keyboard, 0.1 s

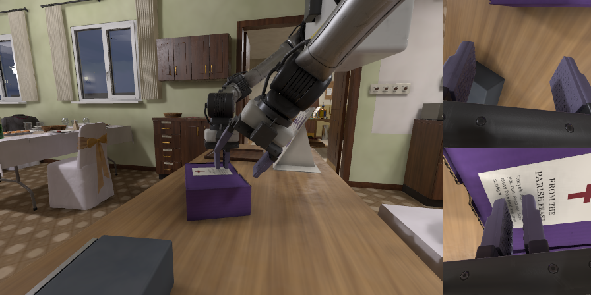R -1 164 614, 0 100 0, -99 0 -17, 14. L 36 95 408, -54 80 27, 83 56 1, 80. Base. Camera 262, 0 18 98, 100 0 0

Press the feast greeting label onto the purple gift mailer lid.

R> f3 L> a1 r1 s10 k1 l1
